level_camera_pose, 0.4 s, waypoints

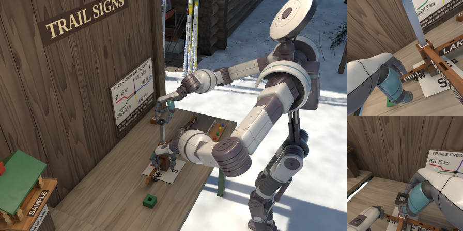R -91 991 1453, -23 86 -45, -90 -1 44, 21, tips 23 28 153, 23 83 155, 9 56 79. L -83 1194 1304, -1 100 0, 93 1 -36, 63, tips 22 -16 153, 30 -99 155, 6 -99 155. Base. Camera 1347, -2 56 83, 100 3 0
R477748613477586455410499544021t500500500i500500500m500500500 L479798576499600500593501464063t500500500i500500500m500500500 B500500500

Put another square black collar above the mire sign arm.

R477768613477586455410499544006t501510498i501491498
